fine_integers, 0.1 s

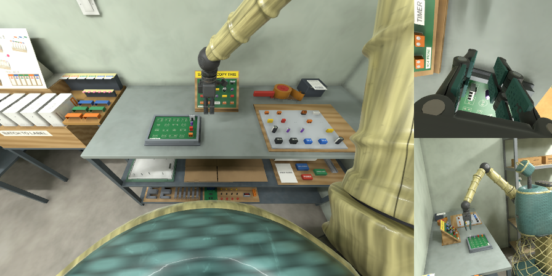R 710 -59 101, 0 0 -100, -100 7 0, 30. Base. Camera 128 -6 554, 65 -5 -76, -7 -100 0
71033,-5871,10109,21379,-22972,53,3049,0,0,0

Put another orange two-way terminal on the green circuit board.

70544,-11374,10144,21346,-22939,61,3049,-3,2,-4
